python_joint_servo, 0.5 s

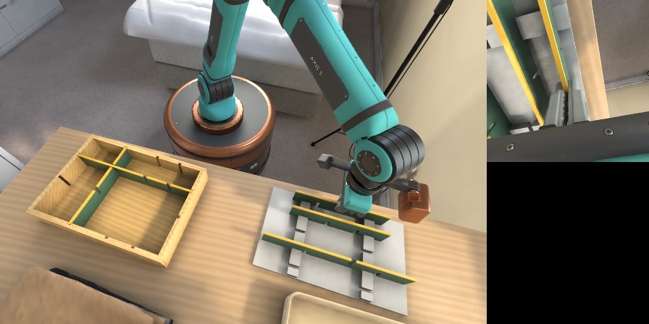R joints -35 17 93 0 70 -44, 675 429 47, 0 0 -100, -98 19 0, 4. Camera 950 201 616, -55 -4 -84, -11 99 3
arm.servo_j([-0.610, 0.292, 1.622, -0.002, 1.227, -0.767])
arm.gripper.move(0.004)

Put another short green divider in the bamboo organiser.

arm.servo_j([-0.601, 0.261, 1.552, -0.008, 1.324, -0.744])
arm.gripper.move(0.000)
